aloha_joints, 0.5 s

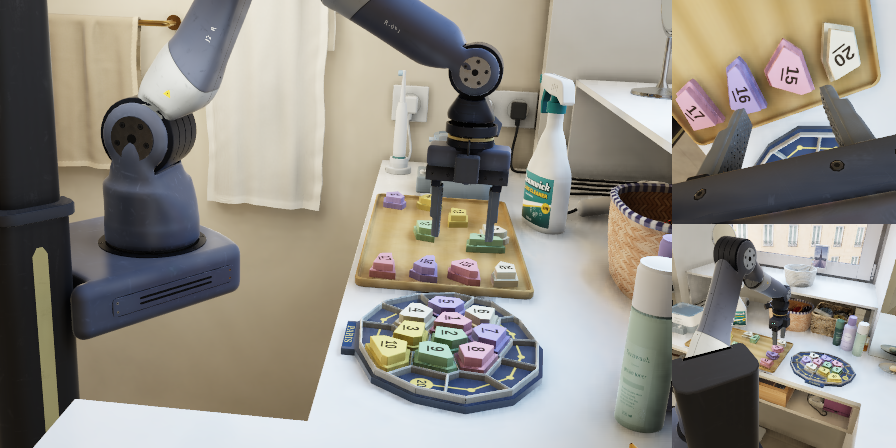R joints 60 37 82 0 61 -91, 295 -411 83, 0 0 -100, 51 -86 0, 64. Torso joints 480. Base. Camera -629 -1000 414, 71 64 -29, 68 -74 4
[1.050, 0.639, 1.437, -0.004, 1.064, -1.581, 0.58, 0.480, 0.000, 0.000, 0.000]

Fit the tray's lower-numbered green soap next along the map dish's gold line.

[0.825, 0.733, 1.314, 0.002, 1.090, -1.661, 0.58, 0.480, 0.000, 0.000, 0.000]
